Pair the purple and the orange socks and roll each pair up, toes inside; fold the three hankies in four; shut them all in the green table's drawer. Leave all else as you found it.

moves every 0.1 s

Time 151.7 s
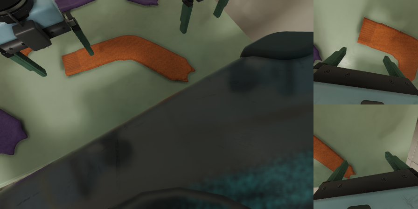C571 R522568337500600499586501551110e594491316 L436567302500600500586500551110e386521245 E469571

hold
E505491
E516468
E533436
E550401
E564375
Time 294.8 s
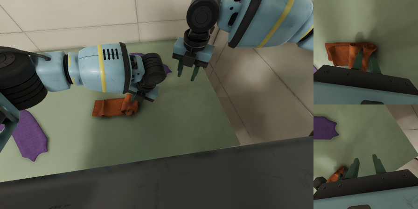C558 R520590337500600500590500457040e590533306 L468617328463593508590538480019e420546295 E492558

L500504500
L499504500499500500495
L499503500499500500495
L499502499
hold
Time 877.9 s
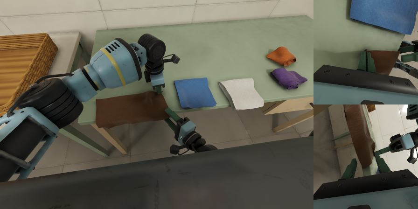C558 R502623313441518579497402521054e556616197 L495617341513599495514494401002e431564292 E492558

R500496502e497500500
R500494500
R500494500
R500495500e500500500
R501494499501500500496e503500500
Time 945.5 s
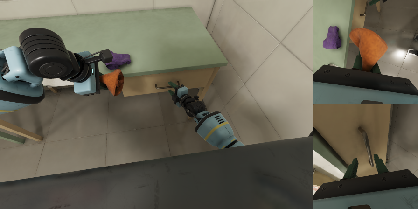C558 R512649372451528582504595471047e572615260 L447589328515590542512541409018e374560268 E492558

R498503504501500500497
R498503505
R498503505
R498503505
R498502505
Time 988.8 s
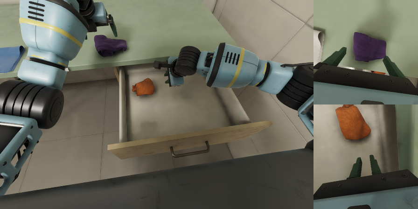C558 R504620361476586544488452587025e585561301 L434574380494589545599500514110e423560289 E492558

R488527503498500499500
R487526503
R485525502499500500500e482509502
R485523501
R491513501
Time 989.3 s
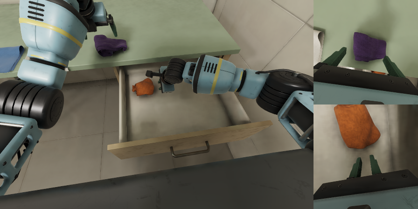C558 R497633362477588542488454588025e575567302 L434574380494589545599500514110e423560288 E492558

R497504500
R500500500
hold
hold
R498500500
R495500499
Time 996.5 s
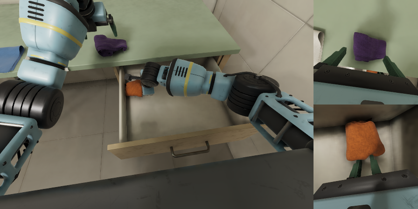C558 R476635360477588541488455588025e555570303 L434574380494589545599500514110e423560289 E492558

R509498500 L499502502
R519496501e520496501 L499504503
R523494501501500500500e523493502 L500505503501500500500
R521492500 L500505504
R520487498502500501500 L499507504
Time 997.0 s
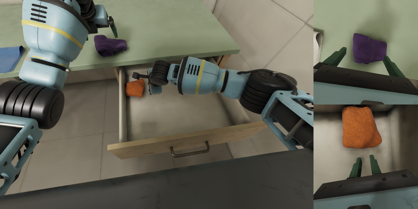C558 R485632360477587542488454588025e564568304 L434577382494589546599500514110e423560288 E492558

R519483498503500501500 L499508504
R518477497503499501500 L500509504
R517471496503499502500 L500510504
R518467496503500502500 L499511504
R518465497503500501500 L499511504
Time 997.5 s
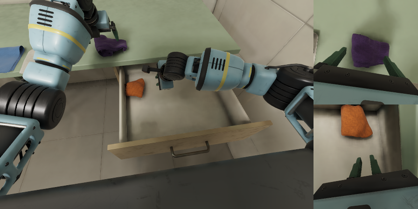C558 R495617358474584548489448585025e579563303 L434582384494589545599500514110e424561288 E492558

R517465498503499501500 L500509504
R518465499503499502500e524482497 L500509504
R520465501505499502500 L499508503
R520465502506498503500 L499508503
R521464503506497504500 L499507503
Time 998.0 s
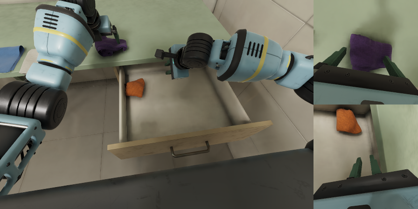C558 R505598358469578554489441580025e592554300 L433586386494589545599500514110e425561288 E492558

R522464503506498504500 L500507502
R523463504506498503500 L500507502
R523463504506498503500 L500507502
R524461506507498504500e524482486 L499506502
R523463506506498504500 L500505502
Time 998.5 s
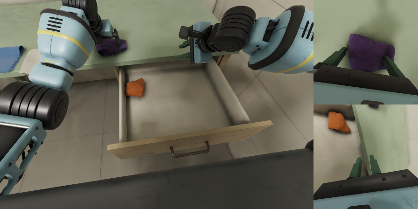C558 R518577361462569562491431571025e606547293 L433590387494589546599500514110e426561288 E492558

R515476504504498502500 L500503501
hold
hold
hold
hold
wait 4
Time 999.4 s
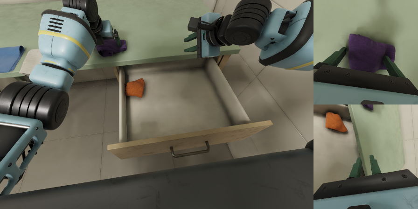C558 R520574361460567563490429570025e609544291 L433590387494589546599500514110e426561288 E492558

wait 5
L500501500
L500503501
L500504501499499500500
L500504501
L500503501
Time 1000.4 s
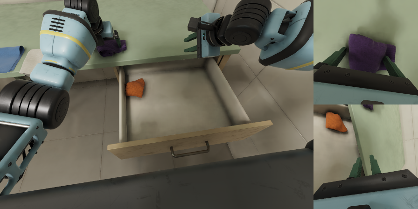C558 R520574361460567563490429570025e609544291 L433592388494589545599500514110e426560289 E492558

hold
hold
R500500500
L500502500
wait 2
L500502500500500501486
hold
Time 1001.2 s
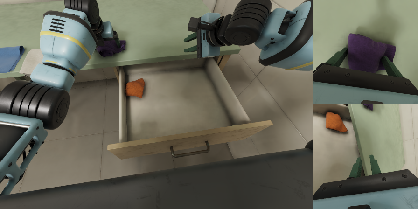C558 R520574361460567563490429570025e609544291 L433592388494589545599500514096e426561289 E492558

hold
hold
L499502500499500501486
L499503500
hold
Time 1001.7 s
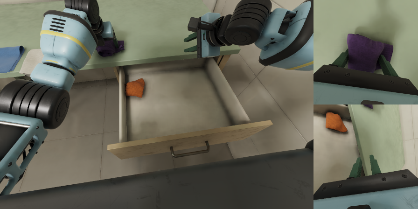C558 R520573361460567563490429570025e609544291 L433592388494589545599500514082e426560289 E492558

hold
L499502500500500500486
hold
L499503500
hold
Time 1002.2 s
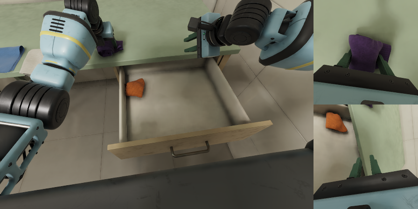C558 R520574361460567563490429570025e609544291 L433592388494589545599499514068e426561289 E492558

L499503500499500501486
hold
hold
hold
L499502500500499501486
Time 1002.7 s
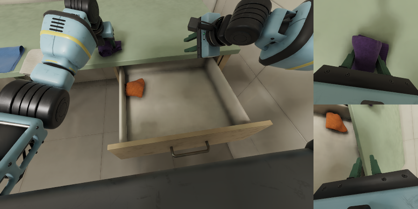C558 R520574361460567563490429570025e609544291 L433592388494589545599499514048e426560289 E492558

hold
L499503500
hold
L499503500499500500490
L499503500499500500490
L499503499500500501495
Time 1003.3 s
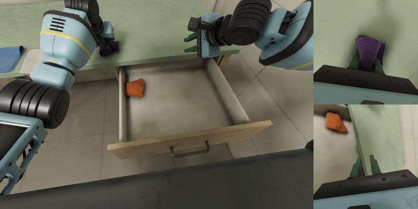C558 R520574361460567563490429570025e609544291 L433592388494589545599499515031e426560289 E492558

hold
L499503500499500500490
L499503500499500500490
L499503500499500500492
hold
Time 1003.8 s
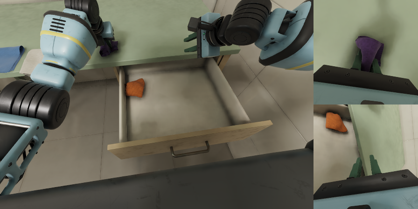C558 R520574361460567563490429570025e609544291 L433592388494589545599499515020e426560289 E492558

hold
hold
L500503500500500501491
hold
hold
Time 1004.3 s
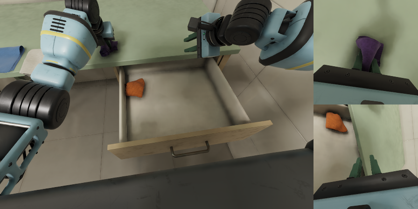C558 R520573361460567563490429570025e609544291 L433592388493589545599500515017e426561289 E492558

hold
hold
hold
L499502499
hold
L500503500
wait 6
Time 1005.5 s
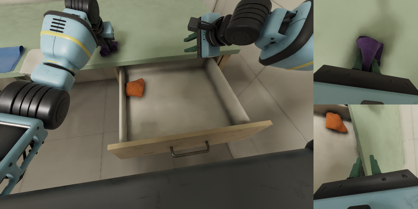C558 R520573361460567563490429570025e609544291 L433592388493589545599500515017e426561289 E492558

L500496499
L500491498499501500500
L501487497
L502485495
L502484493
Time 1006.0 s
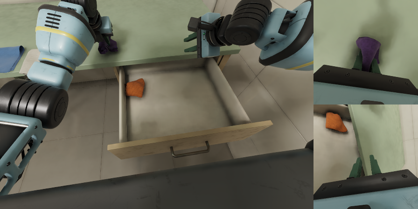C558 R520574361460567563490429570025e609544291 L434586386494589545599500514017e426560289 E492558

L502483491
L504483488501498499500
L507482484502495498500
L511482478502494497500
L514481472502494496500
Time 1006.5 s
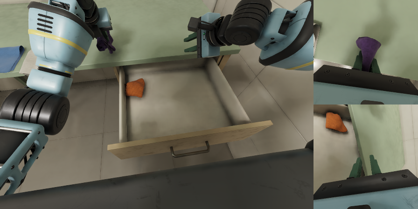C558 R520574361460567563490429570025e609544291 L438577377494588547598496521017e424565287 E492558

L517480466502493496500
L518481466502493497500
L513488478
L505496492500498499500
hold
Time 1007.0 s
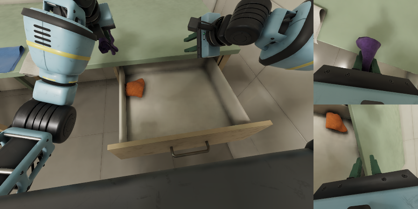C558 R520574361460567563490429570025e609544291 L444570366493587549596492528017e426572284 E492558

hold
hold
hold
hold
hold
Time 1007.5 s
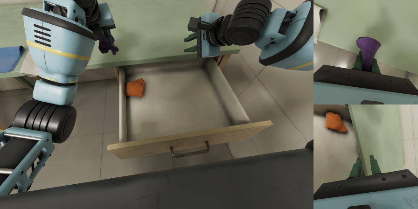C558 R520574361460567563490429570025e609544291 L444570366493587549596492528017e426572284 E492558

hold
hold
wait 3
Le493498500
Le483493501
Le475488502
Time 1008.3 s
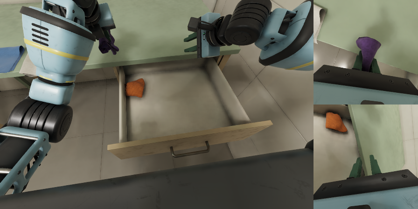C558 R520574361460567563490429570025e609544291 L444570366493587549596492528017e422571285 E492558

L500500500e474486502
Le475484501
Le476482501
Le477481500
L501500500e479480500
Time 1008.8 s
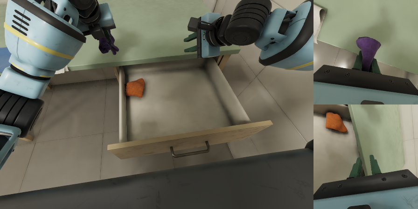C558 R520574361460567563490429570025e609544291 L443570366493587549596492528017e409562285 E492558

Le481478500
Le481476499
Le483475499
Le486476499
Le487474498
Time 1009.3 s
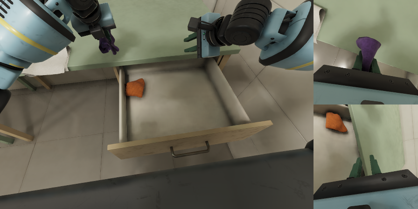C558 R520574361460567563490429570025e609544291 L444570366493587549596492528017e400549285 E492558

L500500500e489475498
Le494485499
hold
hold
hold
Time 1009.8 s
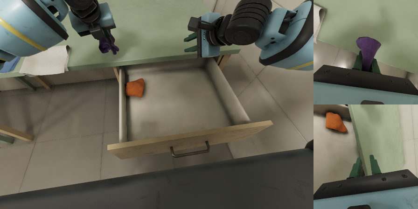C558 R520573361460567563490429570025e609544291 L444570366493587549596492528017e397542284 E492558

L512502490500501502500
L524504480499501505500
L529507475499501507500
L527510476499501507500
L524514477499502506500
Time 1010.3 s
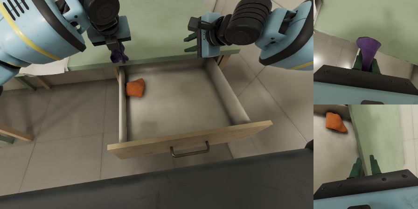C558 R520573361460567563490429570025e609544291 L456574355486586548597501526017e401543286 E492558

L522515477499502506500e511503504
L521517477499501506500
L519518477499501506500
L517523476497500508500
L515528474496498509500e518508504
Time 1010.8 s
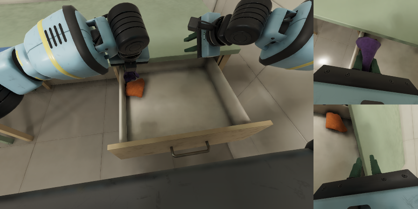C558 R520573361460567563490429570025e609544291 L466584343476586546596514524017e408547288 E492558

L514533474497497509500e519502505
L513537475497497509500e520498505
L509538479496496509500e522499505
L506536485496496508500e521500504
L503534490497497506500e518501503
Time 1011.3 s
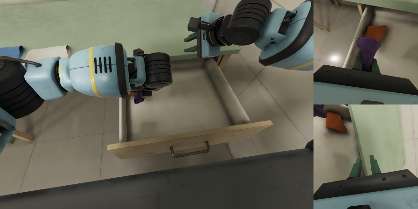C558 R520574361460567563490429570025e609544291 L471604332460583539591530529016e419548290 E492558

L500530494498498505500e513506501
L499529495499498504500e510514499
L498528496499498504500e510515499
L498526497499498505500
L498525497499498505500
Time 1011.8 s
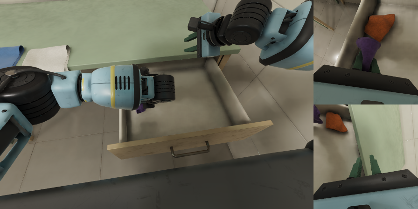C558 R520573361460567563490429570025e609544291 L471618330453581536587537531016e425554290 E492558

L496524497499498504500
L495522498499498504500
L497514499
hold
hold
hold
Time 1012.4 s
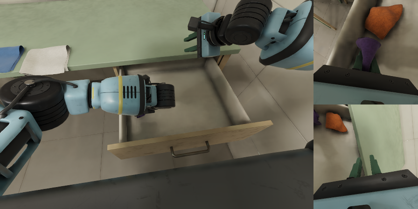C558 R520573361460567563490429570025e609544291 L469626329448579534585541533016e428559289 E492558

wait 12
L499500500499500501500
hold
hold
hold
hold
hold
hold
hold
hold
hold
L501503499500499501500
L501507499500498502500
